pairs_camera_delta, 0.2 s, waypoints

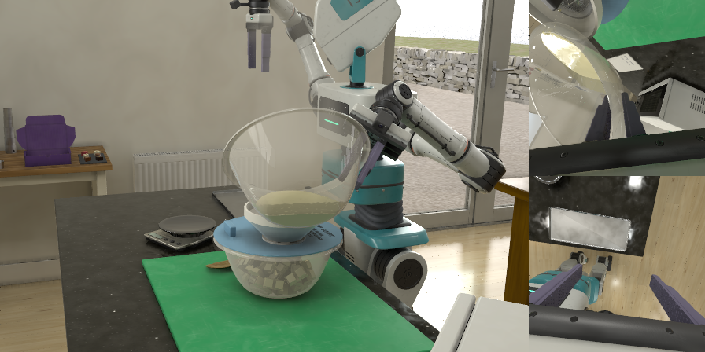R -19 -356 2078, -1 97 24, -32 -23 92, 128. L 164 3 1201, -43 65 -62, 86 51 -6, 19. Base. Camera 590, 1 -97 -24

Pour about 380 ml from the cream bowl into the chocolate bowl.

R: position x=+0 y=+0 z=+0 | L: position x=+0 y=-2 z=+0 rotation rx=+0.4 ry=-0.3 rz=+1.2 grip=-19 | base forward=+0 left=+0 turn_left=+0.0
